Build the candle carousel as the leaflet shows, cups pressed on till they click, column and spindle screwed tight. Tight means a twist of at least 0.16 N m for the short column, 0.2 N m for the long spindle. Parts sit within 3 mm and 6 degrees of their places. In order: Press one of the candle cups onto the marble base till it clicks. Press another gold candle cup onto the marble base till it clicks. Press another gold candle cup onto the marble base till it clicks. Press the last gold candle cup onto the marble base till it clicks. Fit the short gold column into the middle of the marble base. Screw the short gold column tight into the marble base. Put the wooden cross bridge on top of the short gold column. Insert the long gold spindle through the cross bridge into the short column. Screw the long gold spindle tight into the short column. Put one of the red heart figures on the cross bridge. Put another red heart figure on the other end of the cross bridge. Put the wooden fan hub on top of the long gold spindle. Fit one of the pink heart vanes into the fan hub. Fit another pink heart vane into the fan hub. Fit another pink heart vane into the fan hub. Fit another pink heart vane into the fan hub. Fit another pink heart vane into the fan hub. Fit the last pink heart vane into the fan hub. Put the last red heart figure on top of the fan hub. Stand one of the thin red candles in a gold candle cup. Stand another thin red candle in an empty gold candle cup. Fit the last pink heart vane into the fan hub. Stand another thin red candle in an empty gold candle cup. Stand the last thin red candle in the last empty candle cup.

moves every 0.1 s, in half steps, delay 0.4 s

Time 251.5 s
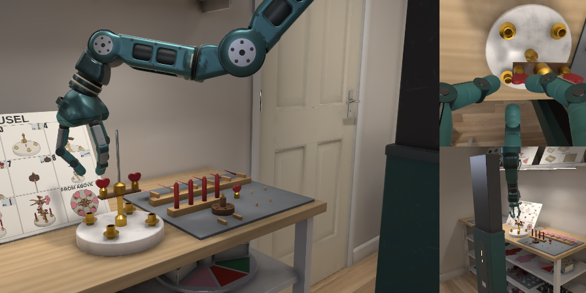C511 R436549444512599504596487524033t500475652i521512652m479512652e511492445

R581440555495502520500
R593478559495508509500
R599510562494514501500
R601540562495516495500
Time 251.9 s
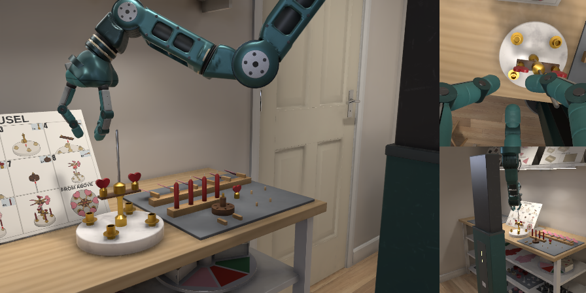C511 R437528447490599502595509531033t500475652i522512652m478513652e519497446

R599556560497516492500
R595566557497514492500
R592570555499514490500
R588574552499516490500
